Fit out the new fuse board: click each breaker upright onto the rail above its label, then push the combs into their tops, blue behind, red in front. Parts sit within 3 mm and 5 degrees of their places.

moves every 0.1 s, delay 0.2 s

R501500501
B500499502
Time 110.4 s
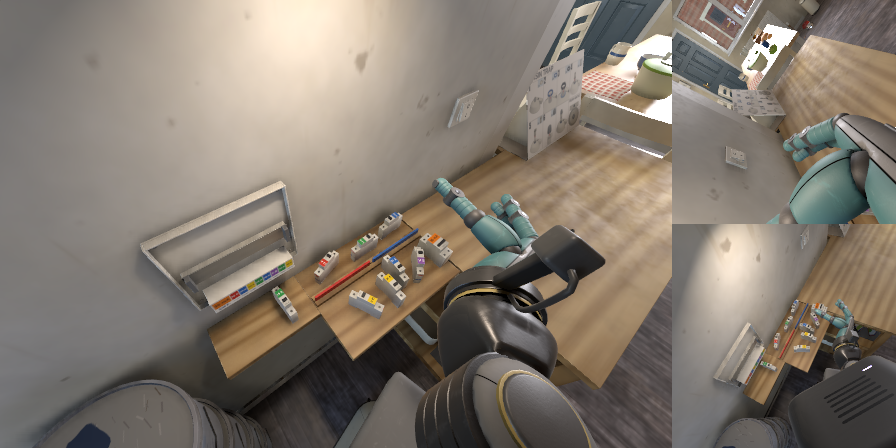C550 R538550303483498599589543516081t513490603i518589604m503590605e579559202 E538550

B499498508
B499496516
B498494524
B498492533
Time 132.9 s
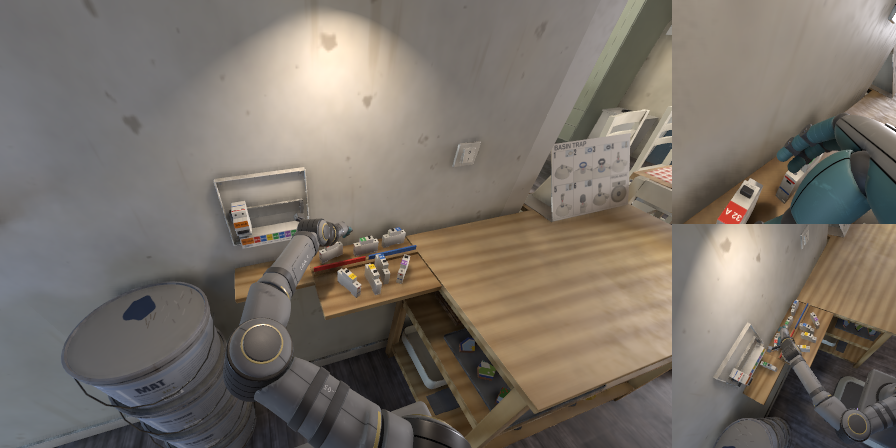C539 R499641411482589543583490555058t513504605i518575606m504575605e474597298 E483538

hold
R498510505
R496519509
R495527513
R495528513t500503500i500498500m500497500
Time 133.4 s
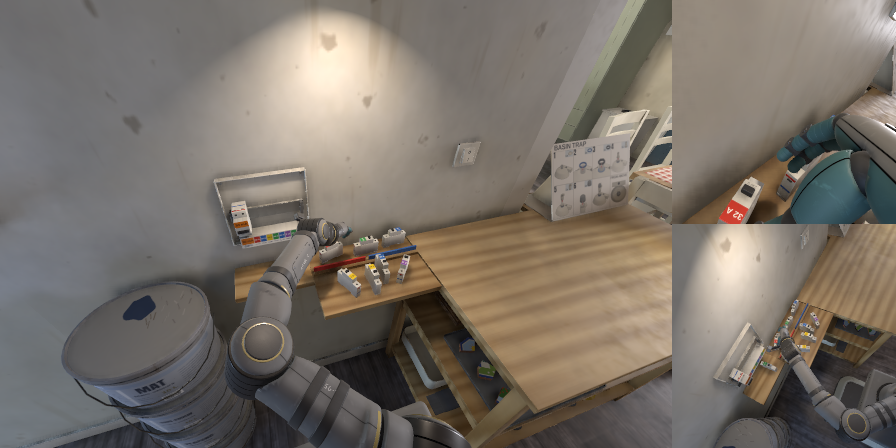C539 R499643413482589542583491555058t513504605i518575606m504575605e474598299 E483538

R496524511i500499500m500499500
R497517509t500508500i500496500m500497500
R499511505t500501500i499500500m500499500
R500505503t500505500i500496500m500497500
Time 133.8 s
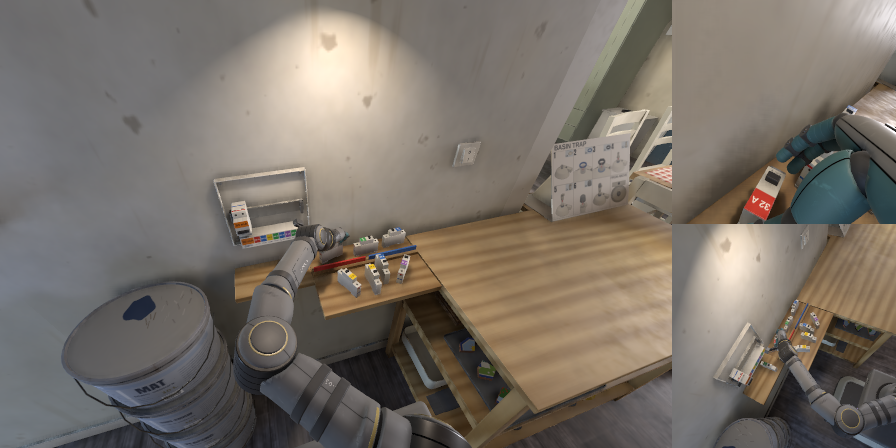C539 R497651416482589542583491555053t513507605i518573606m504573605e475603303 E483538

Rt500498500i500499500m499500500
Rt500502500i500498500m500497500
Rt500504500i500495500m500495500
hold
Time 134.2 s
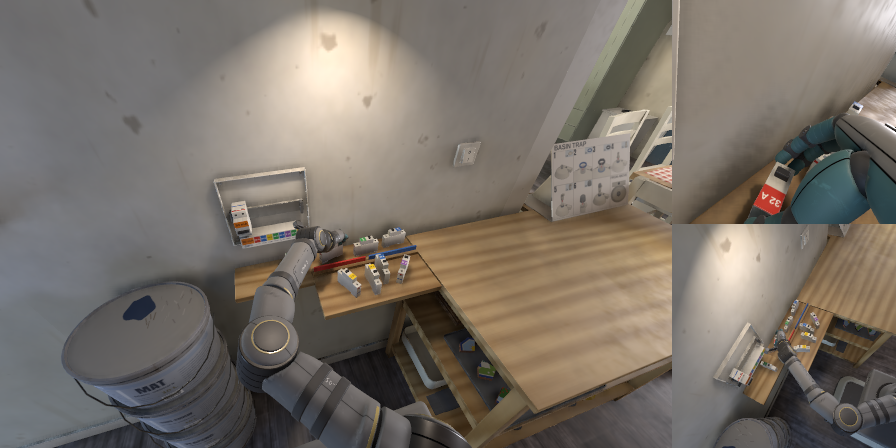C539 R497652417482589542583491555049t513509605i518571606m503571605e475604303 E483538

Rt500504500i500496500m500495500
Rt499500500i500499500m500499500
Rt500505499i500497499m500499499
Rt500511498i500494499m500497499
Rt501514498i500492499m500496499
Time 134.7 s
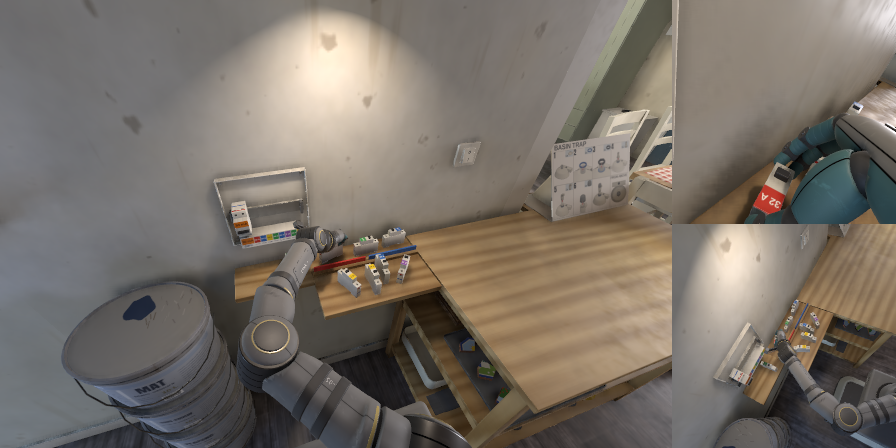C539 R497652417482589542583491555041t513513604i518567605m503567605e475604303 E483538

R501499500501500501500
R501495497506502505500t501514498i500490499m500494499
R502491494512505509500t501513498
R502485489516508513500
R503482485518509515500t501514498
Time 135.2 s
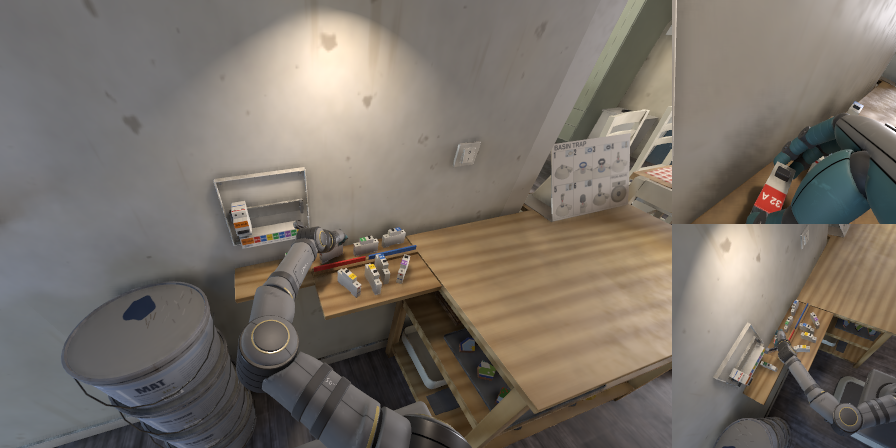C539 R497651416480587545584491554040t513513604i518566605m503566605e474603302 E483538

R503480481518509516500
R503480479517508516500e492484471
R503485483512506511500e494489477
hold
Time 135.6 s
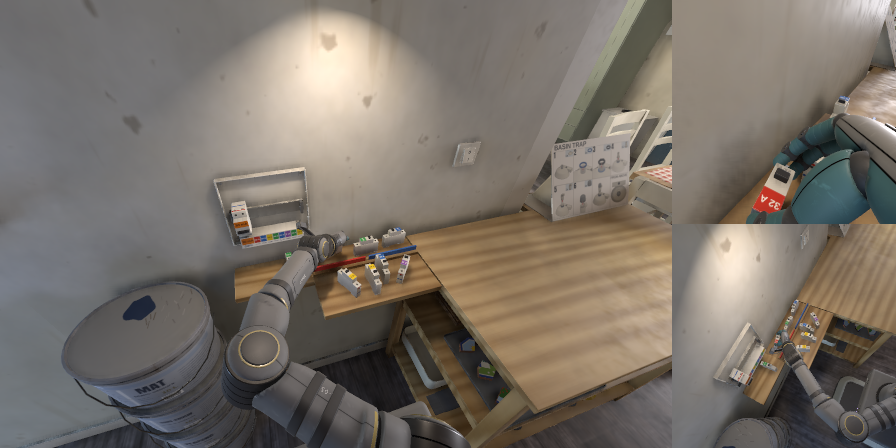C539 R497645412471571564590496544040t513513604i518566605m503566605e471599294 E483538

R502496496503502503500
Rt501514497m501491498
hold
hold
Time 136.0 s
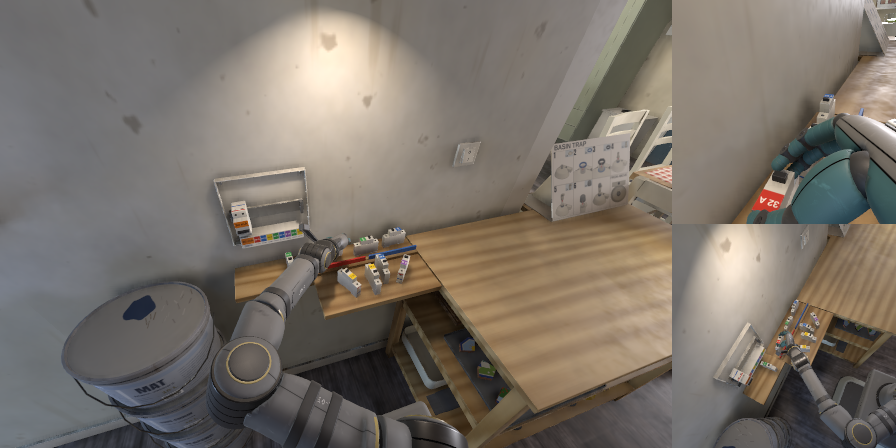C539 R497642409470565569591499541037t513515604i518562605m503567605e470597290 E483538

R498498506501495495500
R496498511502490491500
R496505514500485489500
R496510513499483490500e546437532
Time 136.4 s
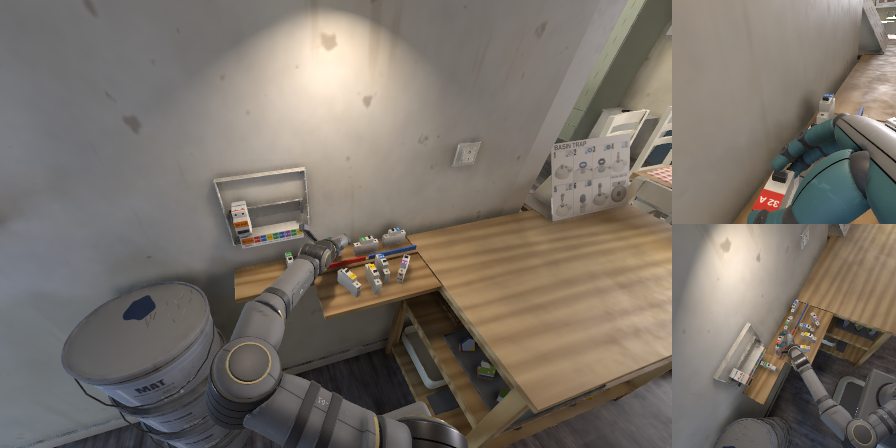C539 R497642410469566569590497543037t513515604i518562605m503567605e471596291 E483538

R496508509498487494500e545444528
R495501505e532463517
Re515484506
hold
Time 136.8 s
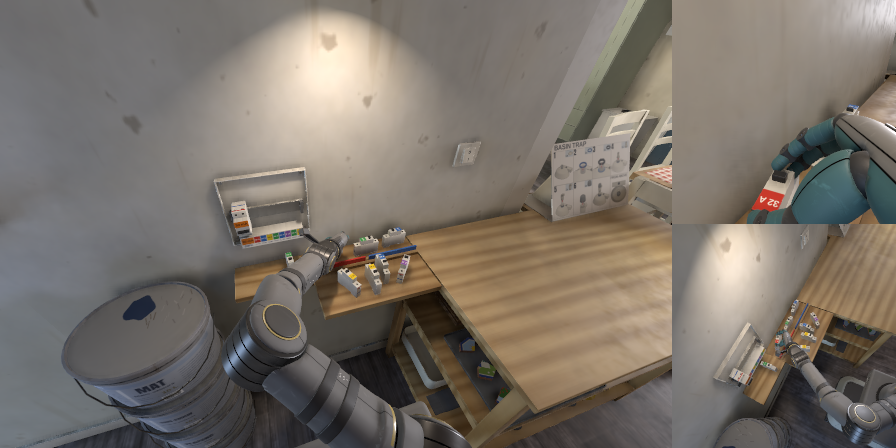C539 R496646413466570563582489556037t513515604i518562605m503567605e482580299 E483538

R500499500500499500500
hold
hold
hold
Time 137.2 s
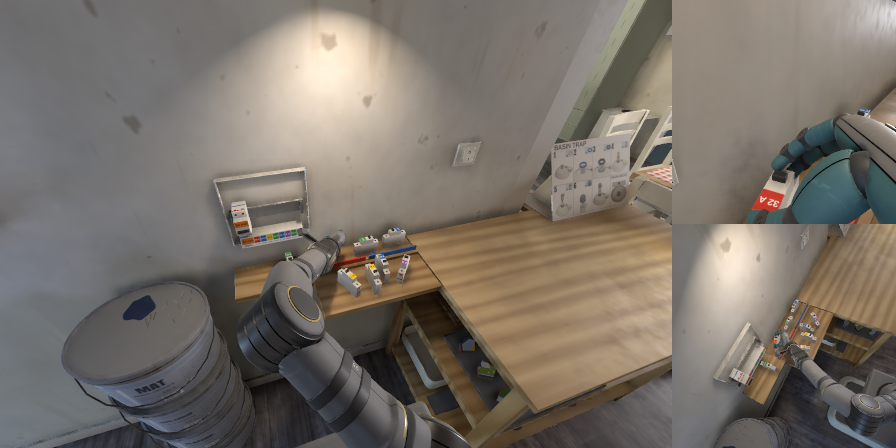C539 R495645414465570563581489558037t513515604i518562605m503567605e485578300 E483538

hold
R501505501
R501511501e499505505
R501515501e500506507
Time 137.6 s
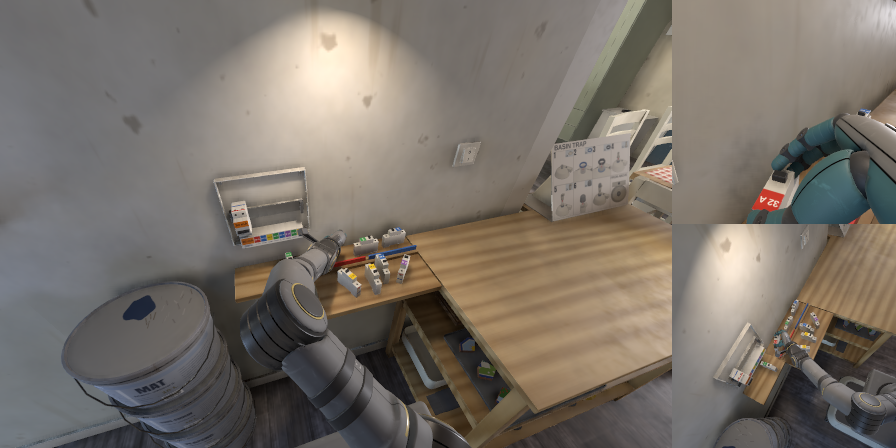C539 R495645414465570562581489558037t513515604i518562605m503567605e485578300 E483538

R500515501e501506507
R501512500501501500500e502503506
R500510500t500510499i499496500m501493499
Rt500503500i500499500m500498500
